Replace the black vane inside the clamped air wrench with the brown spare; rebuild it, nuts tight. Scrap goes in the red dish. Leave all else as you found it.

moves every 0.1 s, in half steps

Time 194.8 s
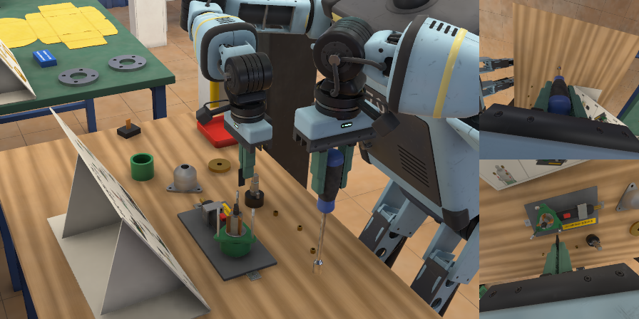C531 R509672524502600500454500589003e484611594 L537632451500600500410500457029e609585424

R487504623506500491500
R488510632507500488500
R488514634508500487500e503510631
R487516633508500487500e514510631
R488516632508500487500e525516628
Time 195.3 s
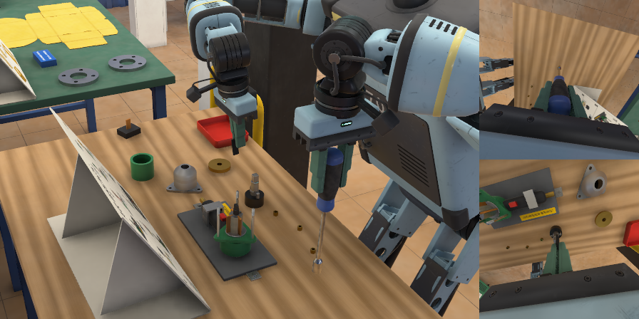C531 R505674559512599506454501589003e483614628 L537632451500600500410500457029e609585424

R488518634510502486500e536518628
R488520634510500486500e548516627
R488520634507500485500e562516622
R488522634507500485500
R488524634508500487500
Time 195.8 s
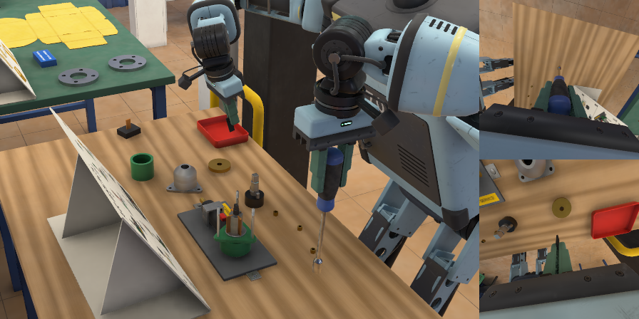C531 R503679591524596511455501589003e498619662 L537632451500600500410500457029e609585424

R488526632509500489500
R487526630509500489500
R487528630509500489500
R489530619506500491500
R488532603504500492500
